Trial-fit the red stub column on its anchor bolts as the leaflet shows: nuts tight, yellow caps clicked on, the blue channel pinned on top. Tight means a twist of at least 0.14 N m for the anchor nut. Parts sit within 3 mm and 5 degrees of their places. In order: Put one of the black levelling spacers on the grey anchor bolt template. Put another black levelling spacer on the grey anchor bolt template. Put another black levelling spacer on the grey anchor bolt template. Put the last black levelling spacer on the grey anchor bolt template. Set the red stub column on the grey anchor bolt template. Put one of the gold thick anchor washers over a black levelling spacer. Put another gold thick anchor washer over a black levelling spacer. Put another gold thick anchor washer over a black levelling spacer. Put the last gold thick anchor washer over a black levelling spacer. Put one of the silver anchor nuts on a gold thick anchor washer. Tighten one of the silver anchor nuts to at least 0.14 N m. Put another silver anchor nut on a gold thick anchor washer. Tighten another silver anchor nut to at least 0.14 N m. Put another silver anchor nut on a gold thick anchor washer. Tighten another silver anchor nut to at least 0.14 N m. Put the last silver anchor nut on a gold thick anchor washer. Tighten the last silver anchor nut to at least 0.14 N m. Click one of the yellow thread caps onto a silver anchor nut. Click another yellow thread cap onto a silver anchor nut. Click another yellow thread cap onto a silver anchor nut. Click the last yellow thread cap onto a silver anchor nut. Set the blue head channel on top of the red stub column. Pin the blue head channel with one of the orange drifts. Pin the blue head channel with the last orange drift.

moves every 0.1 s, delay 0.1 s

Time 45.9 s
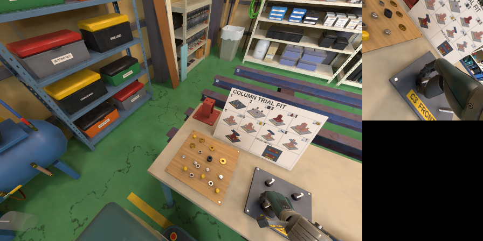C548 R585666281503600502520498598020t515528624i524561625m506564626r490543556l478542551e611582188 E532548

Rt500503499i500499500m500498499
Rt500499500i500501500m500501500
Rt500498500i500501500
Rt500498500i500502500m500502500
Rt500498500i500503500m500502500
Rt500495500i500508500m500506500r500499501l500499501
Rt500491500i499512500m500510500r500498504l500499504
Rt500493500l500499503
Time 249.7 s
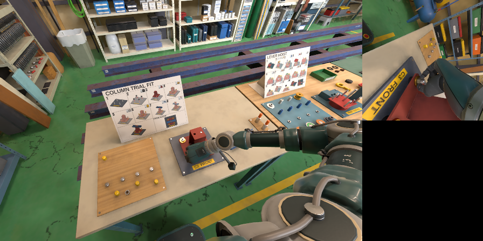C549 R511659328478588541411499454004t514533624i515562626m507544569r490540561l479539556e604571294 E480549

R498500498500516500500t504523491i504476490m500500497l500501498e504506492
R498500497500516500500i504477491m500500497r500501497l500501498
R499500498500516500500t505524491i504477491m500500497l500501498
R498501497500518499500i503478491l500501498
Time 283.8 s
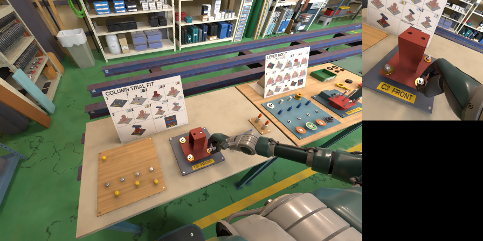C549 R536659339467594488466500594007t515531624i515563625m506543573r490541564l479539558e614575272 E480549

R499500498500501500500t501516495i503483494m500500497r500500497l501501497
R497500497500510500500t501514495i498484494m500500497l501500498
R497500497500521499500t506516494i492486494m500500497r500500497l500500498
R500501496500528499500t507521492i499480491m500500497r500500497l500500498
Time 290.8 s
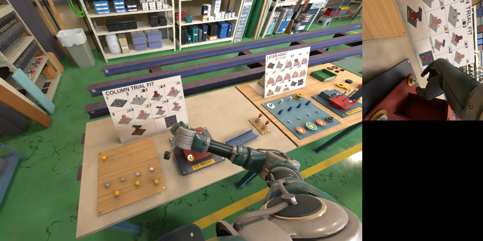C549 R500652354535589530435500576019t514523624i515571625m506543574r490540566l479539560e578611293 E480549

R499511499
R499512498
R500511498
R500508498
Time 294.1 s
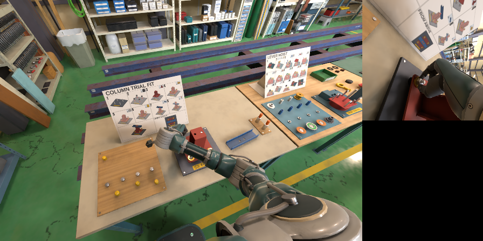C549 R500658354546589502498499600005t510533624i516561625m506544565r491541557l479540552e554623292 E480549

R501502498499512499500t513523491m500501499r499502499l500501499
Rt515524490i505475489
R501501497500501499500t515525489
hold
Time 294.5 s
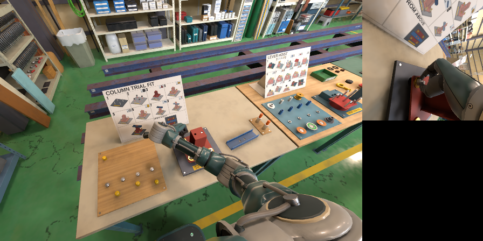C549 R500658354545589491520500598001t508536622i516559624m507545563r490542556l478542551e546623293 E480549

Rt516525490i505475489
Rt508513496i502487495
Rt500499500i500499500
Ri500501500
Rt501498500i500501500
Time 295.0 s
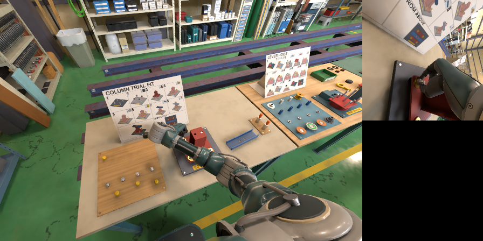C549 R500658354546588491520500598003t507535622i516561625m507545563r490543556l478542551e546623293 E480549

R502501497t501498500i499501499
Rt501496500i499501499
Rt504489502i499506500m500498503r500499504l500499503
Rt506490502i500508500m500498505
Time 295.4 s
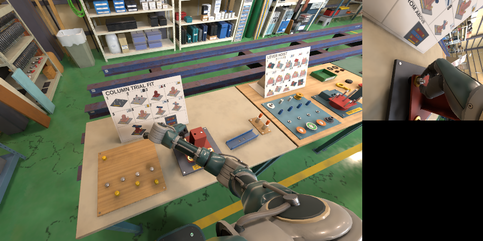C549 R501658354546588490521500598008t507532622i515565625m507545563r490543556l478542551e546624293 E480549

Rt506493501m500499507r500498507l501498506
Ri500501500m500500506l500499504
Rt502499500m500501506r500500504l500500503
Rr500500502l500500502
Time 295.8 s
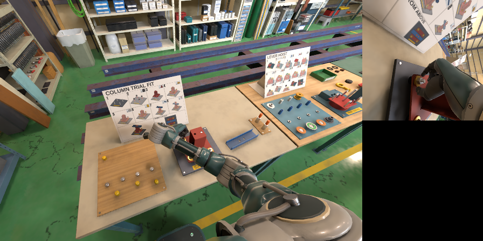C549 R501659354546588490521500598019t514524624i515571625m507543571r490540563l478540557e546624293 E480549

Rr500500502
hold
Rr500500501l501500501
R497491497500499501500t501503500i501497500
R494476494500497501500t501499500i500501500r500500501
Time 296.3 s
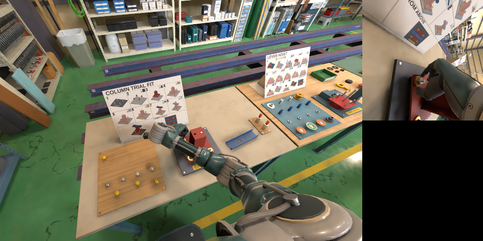C549 R500658354546588490520500598019t514523624i515571625m507544574r490541565l478540559e546624293 E480549

R488475488501493503500t501499500i500501500l500499501
R481489479501488505500
R478502473500484507500
R480505473500483508500e515504488
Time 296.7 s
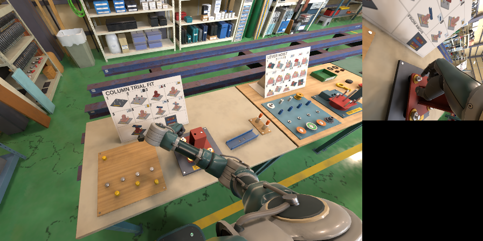C549 R494651348541591497507500600020t515523624i515571625m507544574r490540566l478539560e547624292 E480549

R482504473500483508500
R484503473499483508500
R484502472498483509500
R485501471498484509500
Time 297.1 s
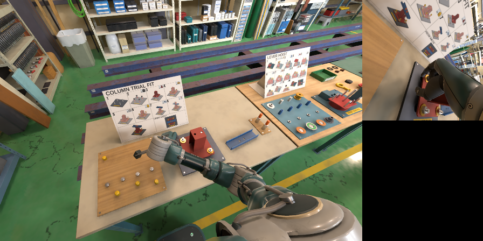C549 R486653337530595506481500598020t515523624i515571625m507544574r490540566l478539560e554626287 E480549

R486500469497484509500
R486499468496484509500
R486498467496484509500
R486497465496484508500e517498493
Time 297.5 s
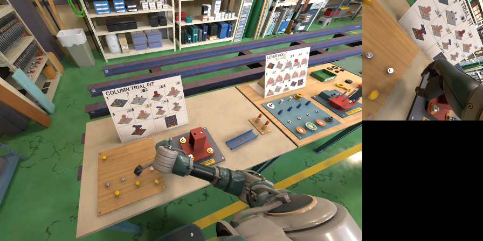C549 R480653324515599507458500591020t515523624i515571625m507544574r490540566l478539560e561627282 E480549

R486497464496484507500e515497495
R485499463495484507500
R485506465495485506500
R486516470496487505500
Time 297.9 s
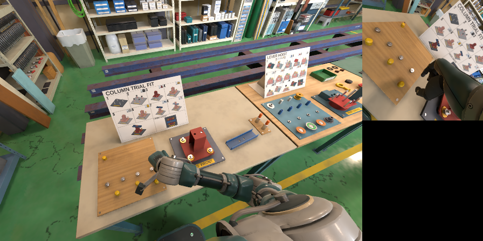C549 R473653309503600503437500578020t515523624i515571625m507544574r490540566l478539560e567626279 E480549

R490517479497491503500
R495509490
R499502497500499500500
hold
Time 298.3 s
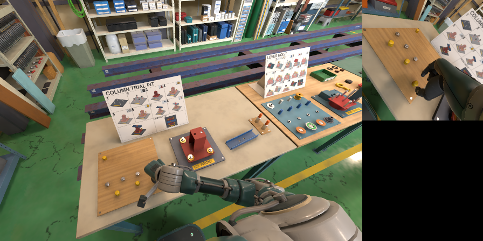C549 R470658302499600499429500571020t515523624i515571625m507544574r490540566l478539560e569627276 E480549

hold
R499508499
R499515499
R500516499
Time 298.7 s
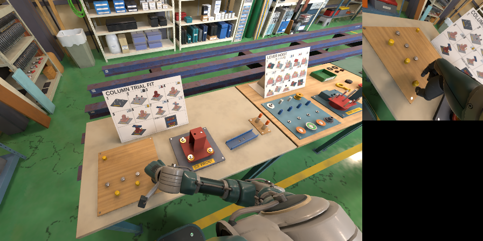C549 R470661302499600500429500570020t515523624i515571625m507544574r490540566l478539560e569627275 E480549

R500514499
R500511499
R499508499
R499504499
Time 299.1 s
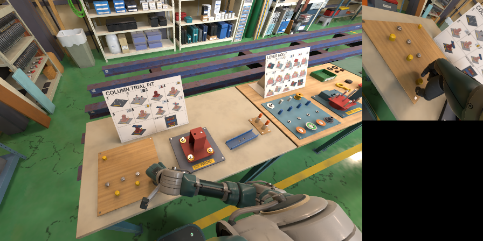C549 R470666302500600500429500570020t515523624i515571625m507544574r490540566l478539560e570627273 E480549

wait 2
Rt500502500i500499500
Rt500504500i500496500
hold
Rt500503500i500496500
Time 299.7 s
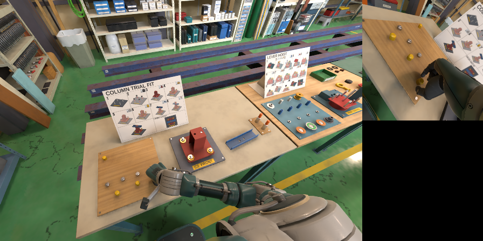C549 R470667302499600500429500570016t515525624i515569625m507544574r490540566l478539560e570627273 E480549

Rt500503500i500496500
Ri500496500
Rt500503500i500496500
Rt499503500i500496500
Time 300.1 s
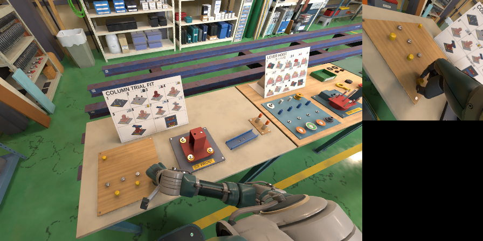C549 R470667302499600500429500570011t516528624i515564625m507544574r490540566l478539560e570627273 E480549

Rt499503500i500496500
Rt499503500i500496500
Rt500501500i500498500
Rt501508498i501492497m500500499r500500498l501501498
Rt502514496i502486495m500500497r500500497
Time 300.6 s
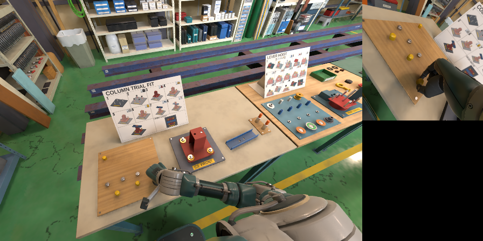C549 R470667302499600500429500570007t515530624i515561626m507544574r490540566l478539560e570627273 E480549

Rt502516495i503485494l501500497
Rt502517495i503485495m500500497r500500497l501500497
Rm500500497r500500497
Rm500500497r500500497l500500498
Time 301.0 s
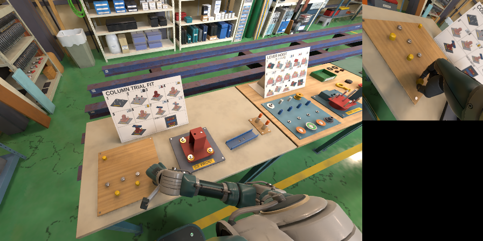C549 R470667302499600500429500570005t515532624i516560625m507544571r490540563l479539556e570627273 E480549

Ri502484494m500500497r500500497l500500498
hold
R499499498m500500497r500501497l500501498
R499493498
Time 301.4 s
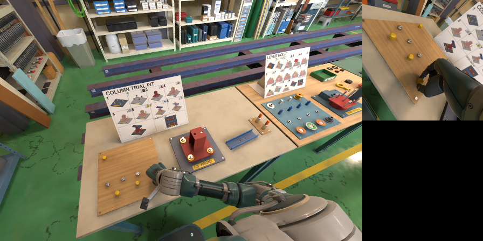C549 R470667302499600500429500570005t515532624i517560625m507544567r490540560l479539554e570627273 E480549

R500485500m500500497r500501498l500501498
R503476505
R508471510
R515467519501499499500m500501499r500501499l500501499e513484522
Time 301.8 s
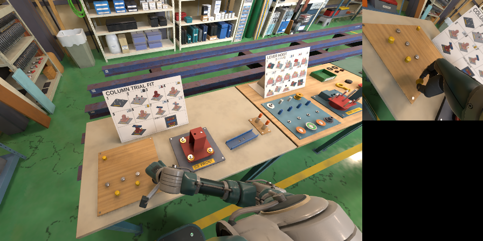C549 R470661303499600500429499571005t515532624i517560625m507544564r490541557l478541552e570626275 E480549

R521466528501498499500
R525467533501498499500
R526468534501499499500
R526470534502499498500
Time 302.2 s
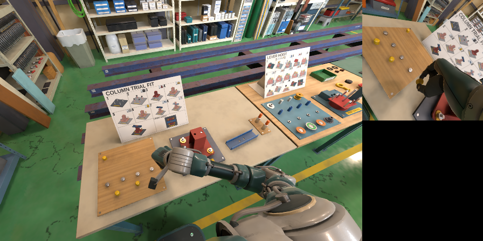C549 R479647314500600501428499569005t515532624i517560625m507545563r490542556l478542551e577618284 E480549

R526471535
R527472536t503516495r499501499
R529474536501500499500
R530475536
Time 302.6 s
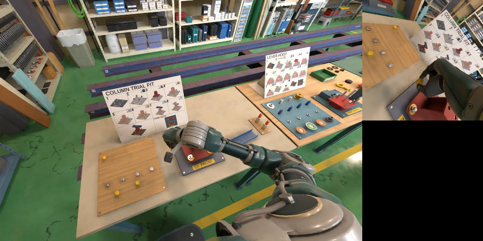C549 R491634330502600503427499568005t515532624i517560625m507545563r490542556l478542551e586606291 E480549

R530476536
R531479536
R533482536499499501500
R536487536
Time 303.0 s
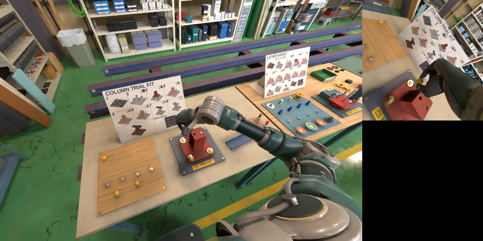C549 R504624346503600504427499568006t516532624i517560625m507545563r490543556l478542551e594594294 E480549

R538495534499499501500
R535512528499499501500
R530529520499498501500
R521542511500498501500
